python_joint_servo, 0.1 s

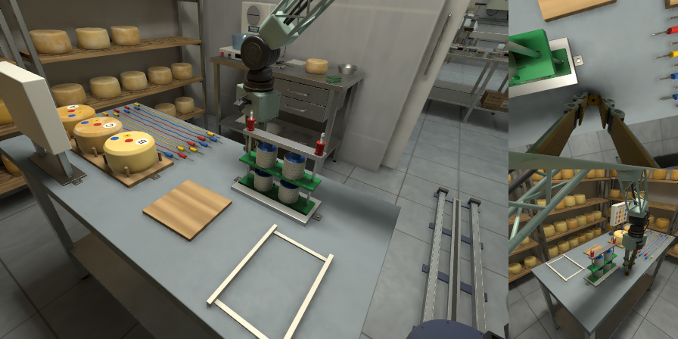R joints -5 56 82 0 43 -65, 941 84 31, 0 0 -100, 94 -34 0, 29. Torso joints 164. Base. Camera 529 717 496, 45 -70 -56, -82 -57 6
arm.servo_j([-0.092, 0.969, 1.425, -0.002, 0.744, -1.131])
arm.gripper.move(0.029)
torso.move(0.164)
base.move(0.000, 0.000, 0.000)

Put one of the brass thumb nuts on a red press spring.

arm.servo_j([-0.092, 0.943, 1.424, -0.002, 0.770, -1.157])
arm.gripper.move(0.023)
